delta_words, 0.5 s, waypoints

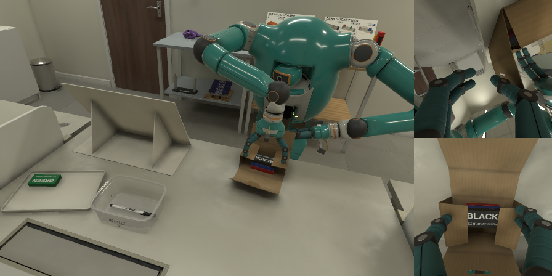R 222 524 685, 0 100 -1, -95 0 31, 114, tips 0 -66 145, 12 64 147, -12 66 146. L 330 514 802, -92 32 22, -36 -46 -81, 26, tips 0 22 146, 12 -21 146, -12 -21 146. Base. Camera 1345, 2 56 83, 100 -4 0

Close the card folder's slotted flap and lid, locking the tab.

R down 3 away 1 tipaway 0 close 3t500502501i500499500m500498500 L left 23 down 8 near 43 tipnear 12 ccw 2 tipright 1 open 1t500500500i500500500m500500500 B500500500
